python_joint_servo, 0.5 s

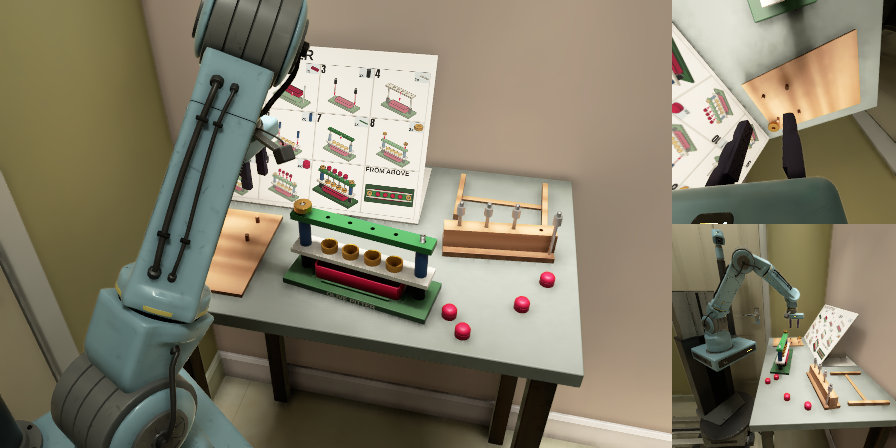R joints -7 34 46 106 -48 62 -61, 428 312 144, 0 0 -100, -93 -38 0, 37. Torso joints 524. Base. Camera -27 -457 736, 50 60 -62, 75 -66 -3
arm.servo_j([-0.131, 0.602, 0.809, 1.848, -0.832, 1.081, -1.059])
arm.gripper.move(0.037)
torso.move(0.524)
base.move(0.000, 0.000, 0.000)

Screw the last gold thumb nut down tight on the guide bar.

arm.servo_j([-0.390, 0.808, 0.701, 1.684, -0.923, 1.046, -0.893])
